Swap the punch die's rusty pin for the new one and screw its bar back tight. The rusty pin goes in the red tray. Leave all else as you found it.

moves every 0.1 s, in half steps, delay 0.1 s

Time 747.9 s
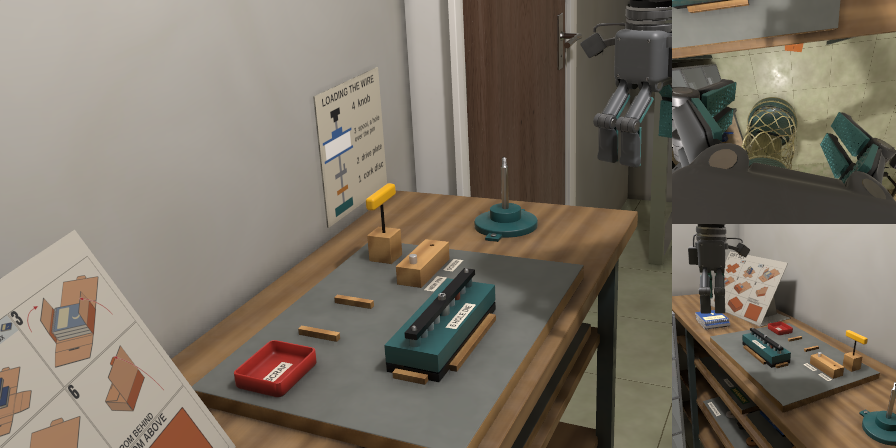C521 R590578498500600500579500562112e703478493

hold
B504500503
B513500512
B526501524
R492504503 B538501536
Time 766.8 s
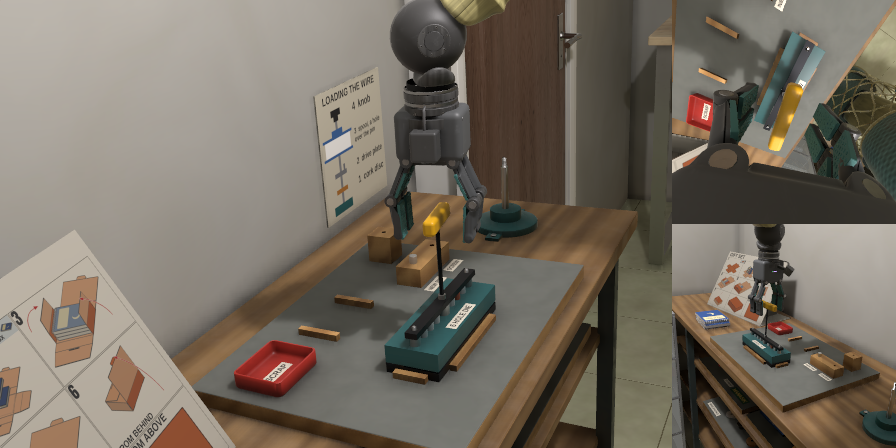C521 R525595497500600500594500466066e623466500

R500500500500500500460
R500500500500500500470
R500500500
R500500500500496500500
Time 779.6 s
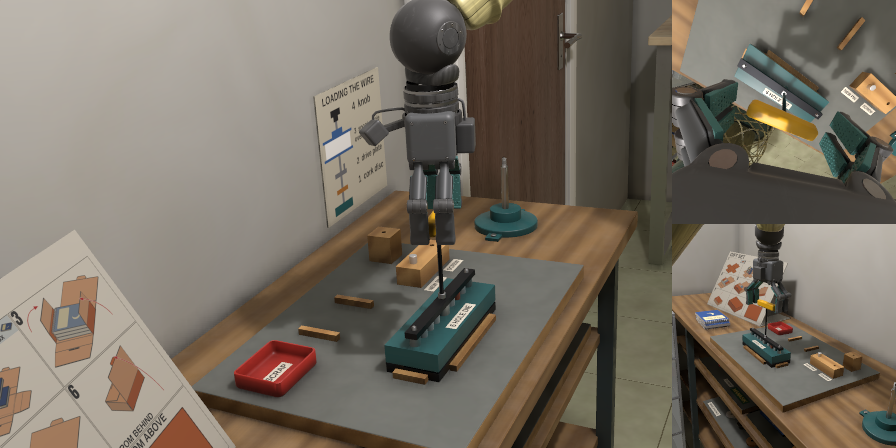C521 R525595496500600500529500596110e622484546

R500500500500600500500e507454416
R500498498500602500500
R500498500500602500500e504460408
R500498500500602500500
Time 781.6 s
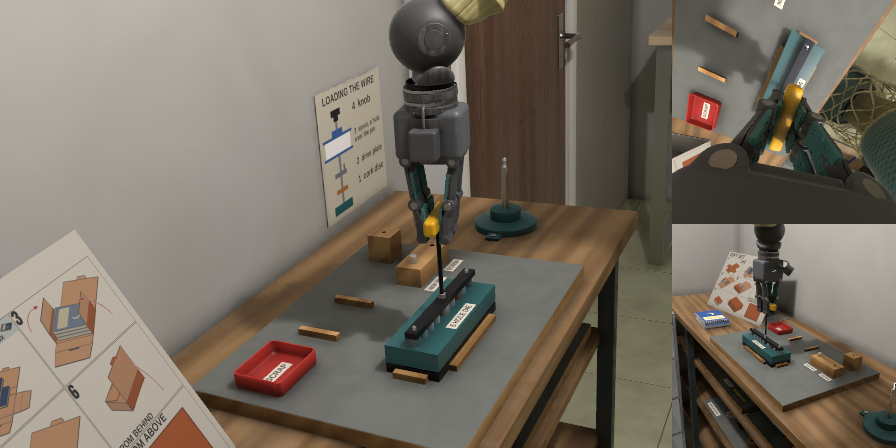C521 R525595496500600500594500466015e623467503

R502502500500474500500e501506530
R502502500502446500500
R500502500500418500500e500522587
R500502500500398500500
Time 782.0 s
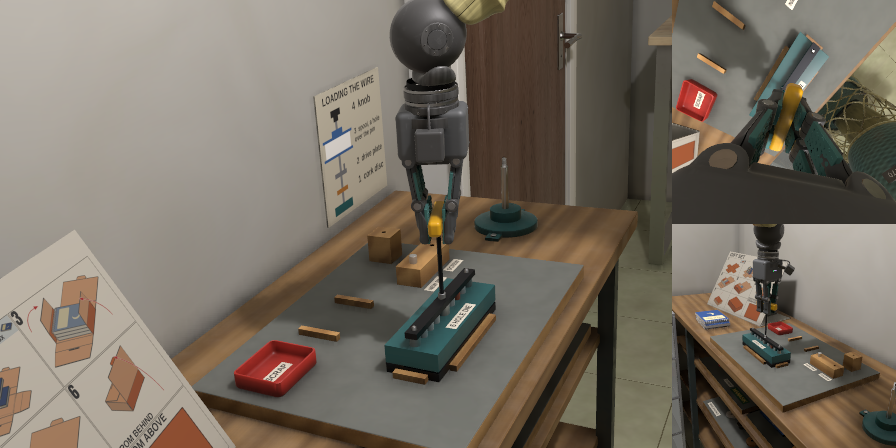C521 R526595496500600501599500486014e623468509

R500502500498392500500e498540614
R500502500498390500500
R500502500498390500500e493554606
R500502500500390498500e490558603
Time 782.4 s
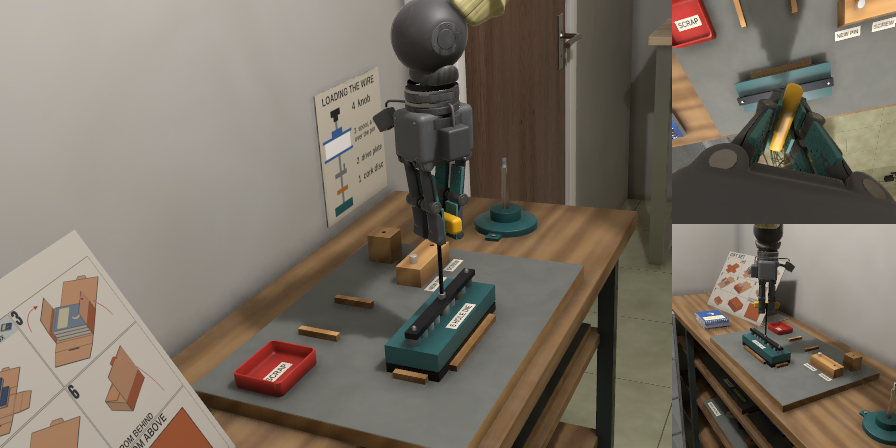C521 R526595496500600501579500561014e623475531

R502502500500392498500
R502502500498392498500e487560585
R502502498500390498500
R502502500500390498500e483562570
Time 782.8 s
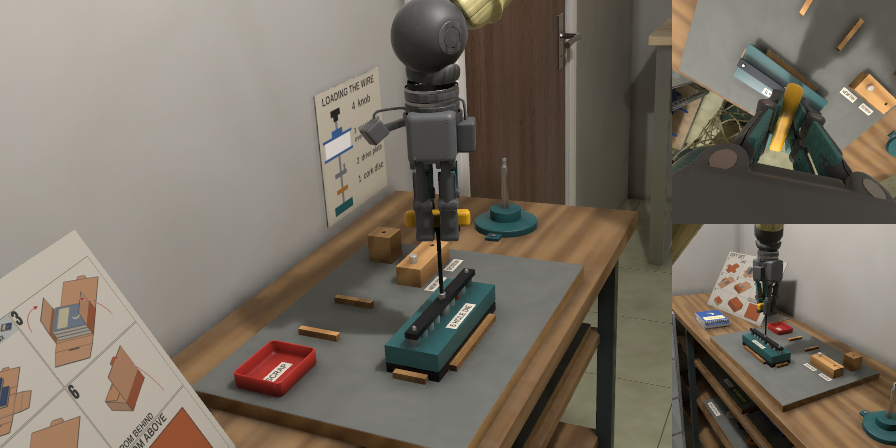C521 R525595496500600500509500600014e621487551

R500502500500390498500
R500502500500390498500e483562559
R502502500500390500500
R502502498500392500500e483558547
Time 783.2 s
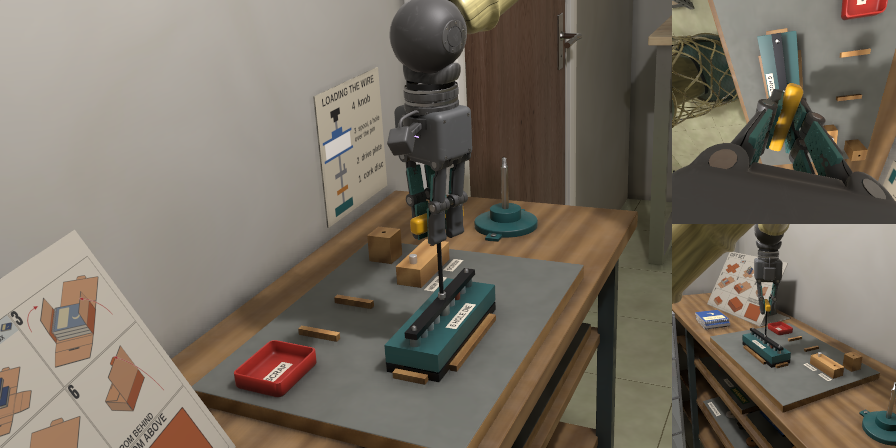C521 R525595496500600501432500573014e618500564

R500502498500392498500
R500502498500390498500e482554537
R500502498500390498500
R500502498498390500509e485552533
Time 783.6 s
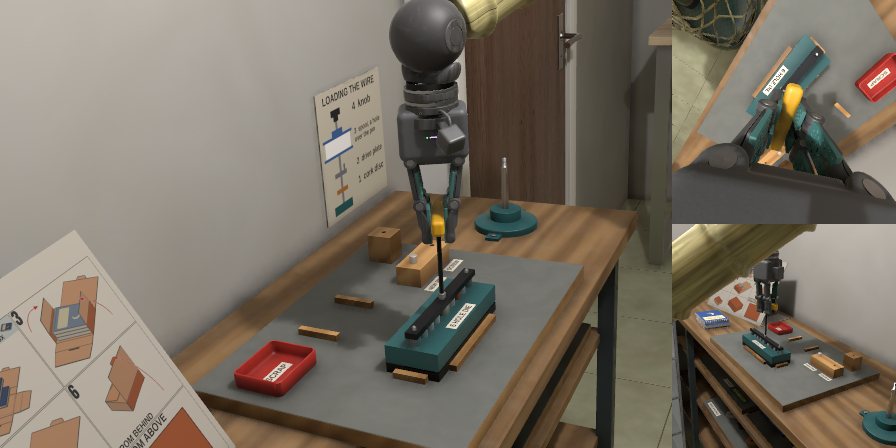C521 R525595496500600501400500500014e614512573

R500502498498390498500
R502502498498392498500e484550527
R501502496500408500500
R500500498500430500500e488532514
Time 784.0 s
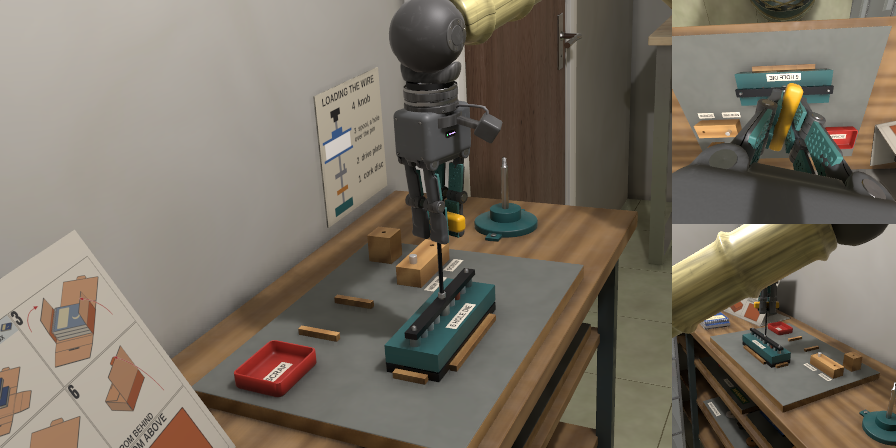C521 R525594496500600500432500426015e611522579

R500500498500454500500
R500500498500474500500
hold
R500500498500498500540
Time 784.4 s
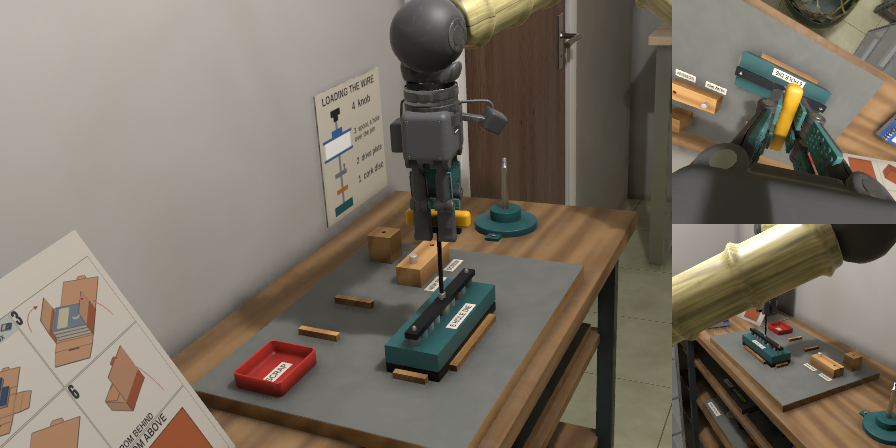C521 R525594496500600500465500406015e610527582

R500500500500500498540
R500500500500500498540
R500500498500500500540
R500500498500500500540
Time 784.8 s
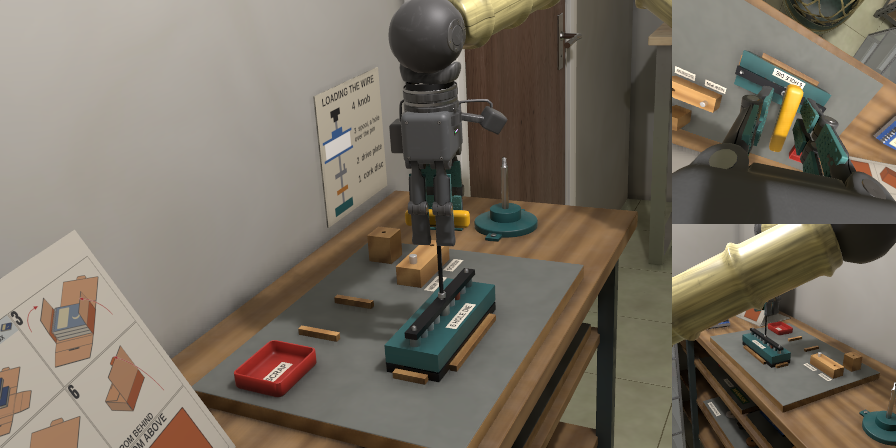C521 R525595496500600500466500406051e609527581

R500500500500500500540
R500500500500500500540
R500500500500500500519
hold
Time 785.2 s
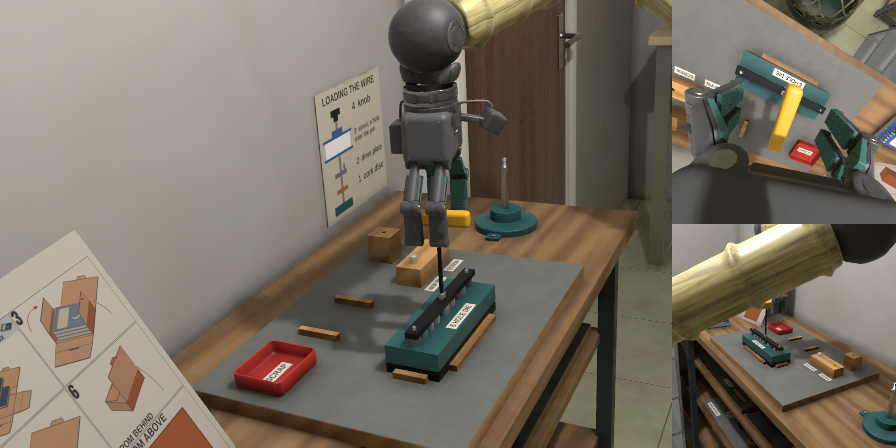C521 R525595496500600500466500406107e609527582

hold
R500500498500504500500
R500500498500526500500
R500498500500552500500e507482493
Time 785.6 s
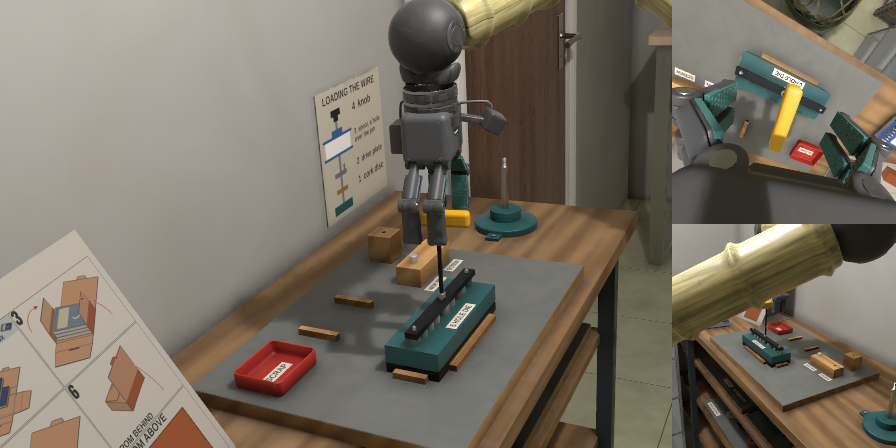C521 R525595496500600500462500407110e609527581

R500498500500576500500
R500500500500594500500e513462482
R502498498500602500500
R502498498500602500500e514458475
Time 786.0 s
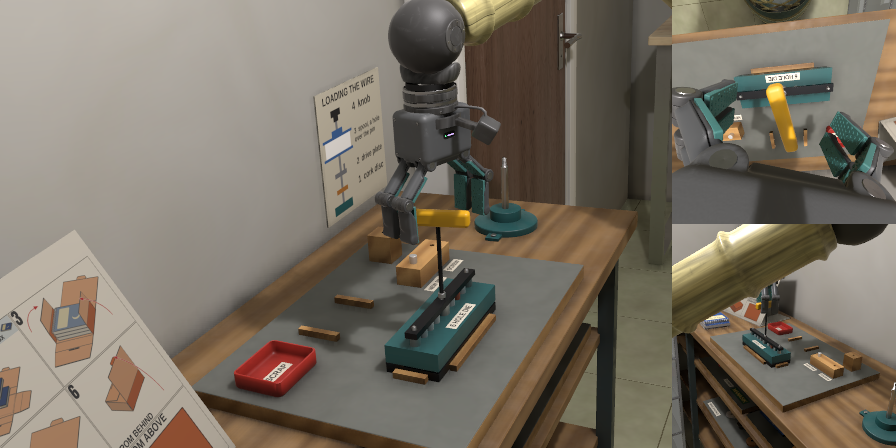C521 R525595496500600500416500446110e612520579

R500498500502602500500
R498500500500602500500e513456470
R500498498500602500500
R502500500500602500500e515454465
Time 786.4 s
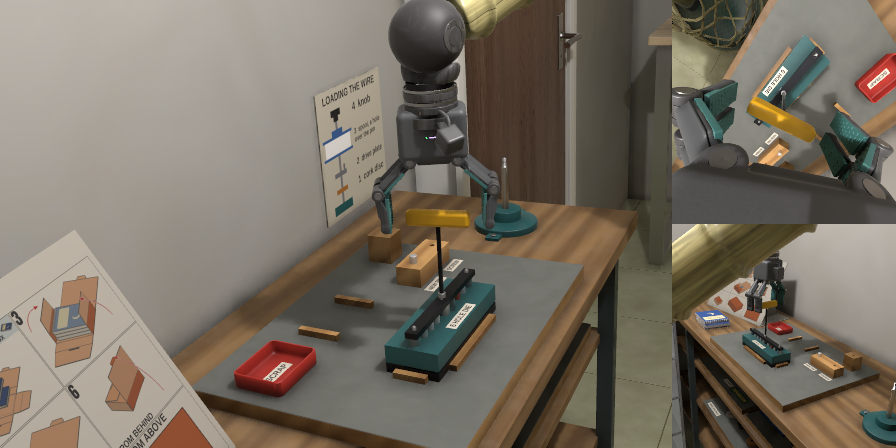C521 R525595496500600500402500520110e615510572

R500498500500600500500
R500500500500600500500e514450459
R500498498500602500500e513448453
R500498498500602500500e514448449
